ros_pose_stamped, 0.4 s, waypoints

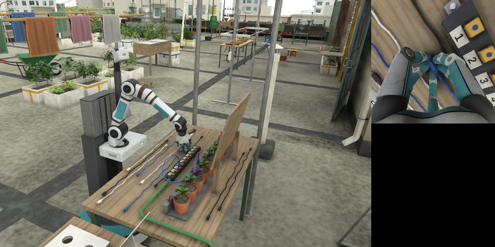R 519 170 19, 0 37 -93, 0 -93 -37, 25, tips 0 -23 146, 12 -4 147, 11 14 145, -13 17 146, -16 -5 146. Base. Camera 1239 -1428 983, -38 83 -40, 91 42 3
pose: {position: {x: 0.5192, y: 0.1701, z: 0.0194}, orientation: {x: -0.982, y: 0.002, z: 0.000, w: 0.188}}
gripper: {position: 0.0254}
thumb: {thumb_x: 0.0000, thumb_y: -0.0232, thumb_z: 0.1462}
index: {index_x: 0.0124, index_y: -0.0037, index_z: 0.1465}
middle: {middle_x: 0.0105, middle_y: 0.0144, middle_z: 0.1452}
ring: {ring_x: -0.0126, ring_y: 0.0169, ring_z: 0.1455}
little: {little_x: -0.0156, little_y: -0.0046, little_z: 0.1465}
base: {forward: 0.0000, left: 0.0000, turn_left: 0.000}

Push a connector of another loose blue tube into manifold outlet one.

pose: {position: {x: 0.5192, y: 0.1702, z: 0.0192}, orientation: {x: -0.982, y: 0.002, z: 0.000, w: 0.188}}
gripper: {position: 0.0273}
thumb: {thumb_x: 0.0000, thumb_y: 0.0129, thumb_z: 0.1184}
index: {index_x: -0.0327, index_y: 0.0105, index_z: 0.0944}
middle: {middle_x: -0.0167, middle_y: -0.0227, middle_z: 0.1006}
ring: {ring_x: 0.0152, ring_y: -0.0209, ring_z: 0.1006}
little: {little_x: 0.0304, little_y: 0.0096, little_z: 0.0959}
